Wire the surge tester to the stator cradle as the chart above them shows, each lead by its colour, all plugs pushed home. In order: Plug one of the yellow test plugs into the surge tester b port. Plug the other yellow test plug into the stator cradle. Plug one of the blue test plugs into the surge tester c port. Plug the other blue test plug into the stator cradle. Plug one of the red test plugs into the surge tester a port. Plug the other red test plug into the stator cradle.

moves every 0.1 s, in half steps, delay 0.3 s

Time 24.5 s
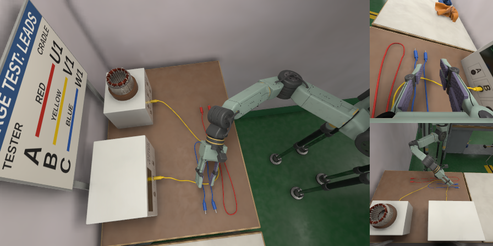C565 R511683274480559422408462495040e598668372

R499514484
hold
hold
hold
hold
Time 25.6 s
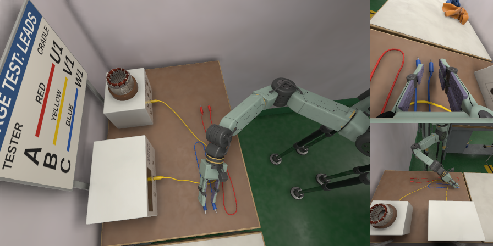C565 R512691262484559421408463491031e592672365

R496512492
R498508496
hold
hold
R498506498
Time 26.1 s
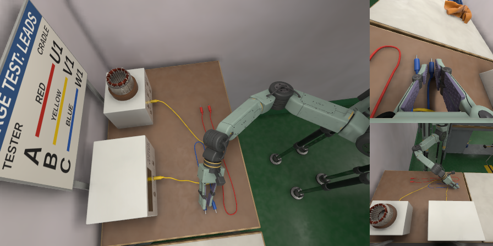C565 R511696259486559421408463489018e590674362

hold
R498508498
hold
hold
R498508498500500502482
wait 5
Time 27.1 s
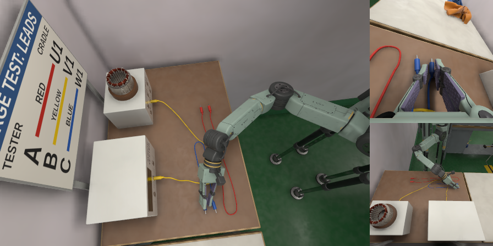C565 R511696259485558420408462489013e591675362

hold
hold
R500484504
R496460510500504498500
R489442524500520496500
R483442537500538494500
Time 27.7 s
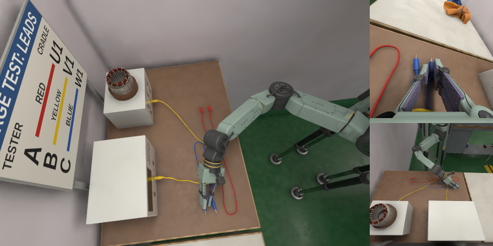C565 R510696259485558420408462490012e591675362

R478456549500552494500
R476472551498558494500
R472482553498560494500
R472488553498560492500
R470496553496562492500
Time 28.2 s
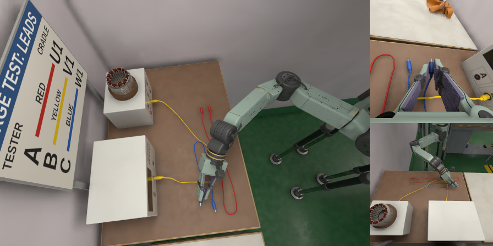C565 R507684267468560427407466513011e595663369

R468500551496562494500
R464504553496562494500
R462506551494562494500
R458508547494564496500
R457512541494562498500
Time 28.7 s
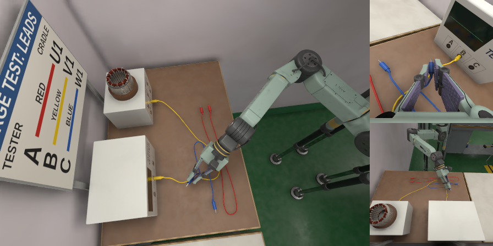C565 R499681281436561453427472563011e602641373

R451514536494560498500
R443518532494554498500
R433520522496536500500
R432520510498518500500
R444514504
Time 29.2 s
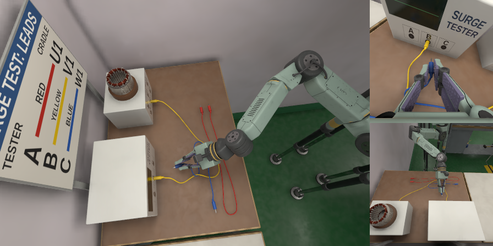C565 R487684293422562491472479594011e596636365

R464506499
R482504497
hold
hold
hold
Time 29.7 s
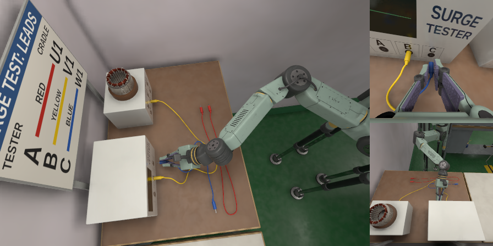C565 R472687296422563503488481597011e587641354

R498500502
R494500502
R490500500
R490500498
R488500498
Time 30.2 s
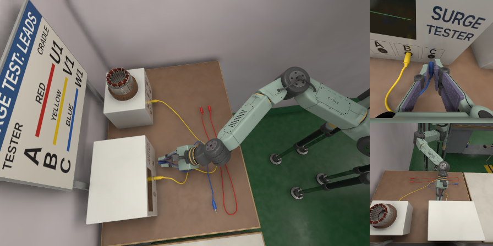C565 R471687296422563503488481597011e586642354

R486500498
R486500498
R484500499
R486500500
R484500499
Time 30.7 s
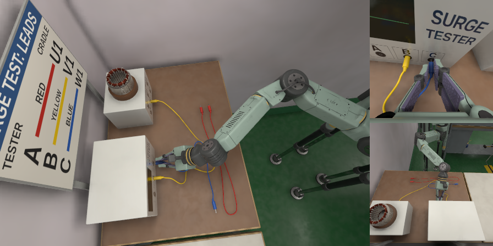C565 R468687296422563503488481597011e585642352

R484502499
R486502500
hold
hold
R496502502
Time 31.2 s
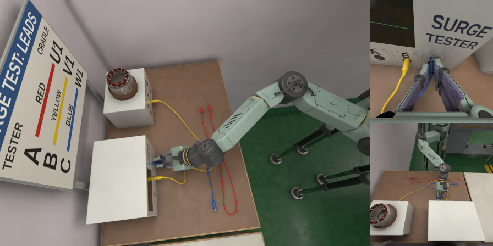C565 R466687295423564503488481597011e584643350

R500502502
R504502502
hold
R504500502
hold
hold
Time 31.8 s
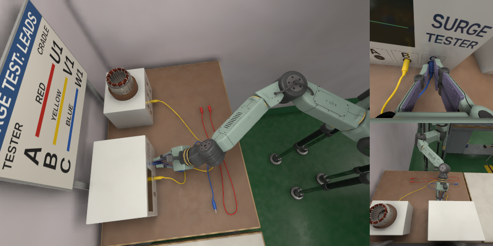C565 R466687295422562503488481597011e584643350

R500500500500500500500
hold
hold
hold
R500500500500500500510
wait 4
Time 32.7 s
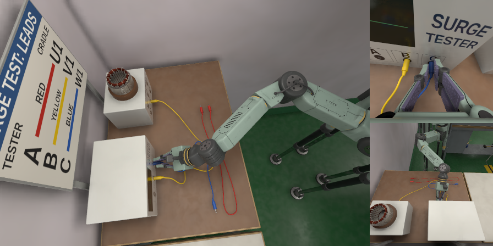C565 R466687295422562502488481597011e584643351

hold
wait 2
R524484501500500498503
R550468500502498498506
R570460492502482500500
R577462483504464500504
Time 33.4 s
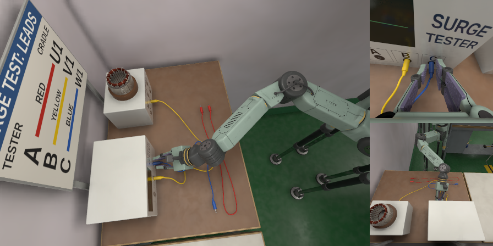C565 R466687295422562502488481597021e584643351

R571472478506450500500
R563480474506440502503
R559488472506434502500
R555492470504434502504
R557494468504434504500
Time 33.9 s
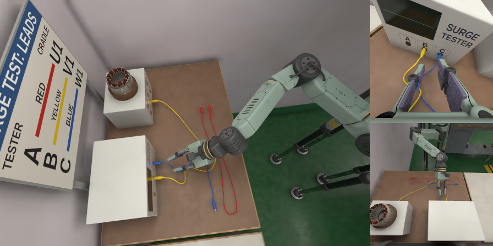C565 R485678292424562483461477589032e595637364

R555496468504436506503
R555500466504434506500
R555506464502432506500
R555510462500432506500
R553514462500434506500
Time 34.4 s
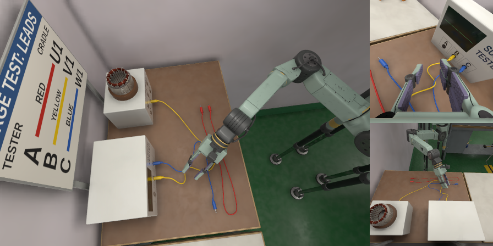C565 R500677284443562445419470551039e603645375

R551518460502434506500
R549524460500438506500
R543534457498452504500
R533538457500466504500
R519538463500482502500
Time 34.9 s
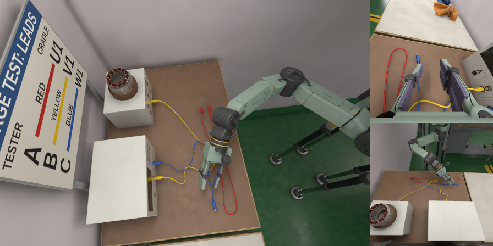C565 R515680274481560422407465495039e599665373

R507532474500494500500
R500516488
R500504496
hold
hold
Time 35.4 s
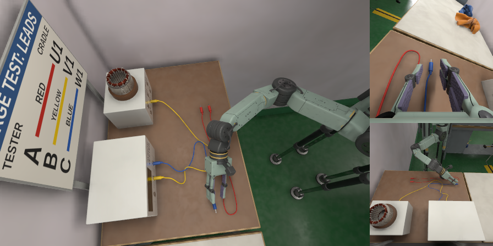C565 R521689265497560420411463476039e594673366

R500508496500502500487
R500516490500506500483
R498522488500508500500
R496520488500506500484
R496520488500504500500
R496518490
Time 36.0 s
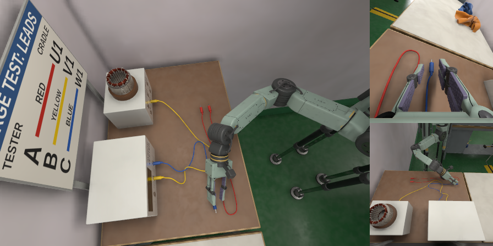C565 R521692263495560420410463478030e594674366

R496512494
R498508496
hold
R498506498
hold
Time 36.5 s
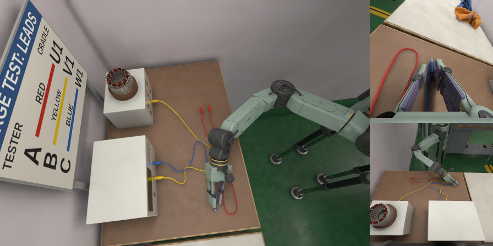C565 R520696261493560420409463480018e593676365

hold
R498506498500500500482
hold
hold
hold
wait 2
